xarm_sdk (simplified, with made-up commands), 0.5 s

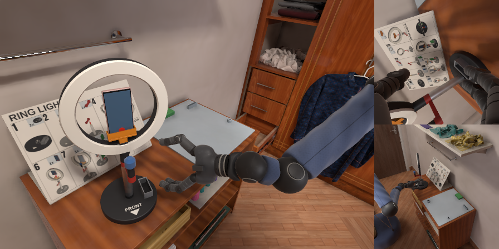R 613 -235 136, 91 15 -39, -42 36 -84, 106, tips 0 -65 176, 15 64 178, -15 64 178. Base. Camera 305 154 617, 44 -70 -56, -82 -57 7
arm.set_servo_cartesian([613.5, -235.0, 136.1, -114.9, 22.8, -91.1])
arm.set_gripper_position(593)
arm.move_thumb(0.0, -65.0, 176.2)
arm.move_index(15.2, 63.7, 178.1)
arm.move_middle(-15.2, 63.8, 178.1)
base.move(0.0, 0.0, 0.0)

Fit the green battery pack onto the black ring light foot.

arm.set_servo_cartesian([697.6, -339.5, 110.0, -139.0, 32.0, -115.3])
arm.set_gripper_position(595)
arm.move_thumb(0.0, -65.2, 176.2)
arm.move_index(15.2, 64.0, 178.1)
arm.move_middle(-15.2, 63.6, 178.0)
